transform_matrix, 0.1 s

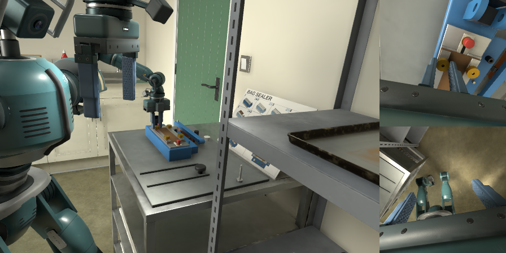R 379 -173 383, 0 0 -100, 0 -100 0, 110. L 216 537 102, 1 1 -100, 74 67 1, 24. Base. Camera 577 -549 481, -18 93 -31, 98 21 5
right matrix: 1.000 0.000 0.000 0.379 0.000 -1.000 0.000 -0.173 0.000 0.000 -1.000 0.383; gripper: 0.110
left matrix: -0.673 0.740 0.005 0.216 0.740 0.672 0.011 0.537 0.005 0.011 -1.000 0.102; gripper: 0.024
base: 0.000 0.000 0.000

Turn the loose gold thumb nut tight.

left matrix: -0.246 0.969 0.005 0.216 0.969 0.246 0.013 0.537 0.012 0.008 -1.000 0.102; gripper: 0.018
